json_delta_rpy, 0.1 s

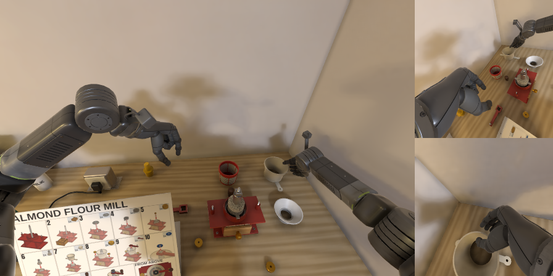R 711 -222 84, 48 49 -73, 31 -87 -38, 26, tips 15 26 124, 21 67 125, 4 67 125, -13 68 122, -27 70 109. L 389 199 348, -7 -25 -97, -97 26 1, 17, tips 15 -24 124, 15 -69 126, 6 -43 74, -10 -40 66, -21 -39 60. Base. Camera 81 22 692, 75 19 -63, 24 -97 0

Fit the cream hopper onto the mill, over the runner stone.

{"right": {"position": {"x": -1.1, "y": 1.2, "z": -4.8}}}
